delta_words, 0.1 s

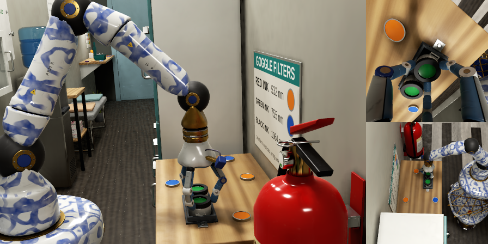R 16 417 917, 0 100 -1, -100 0 -8, 53, tips 0 -35 147, 29 20 147, -28 17 146. Camera 461, -1 24 97, 100 5 0

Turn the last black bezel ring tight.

R near 1 tipaway 0 open 2t500499500i501501500m501501500
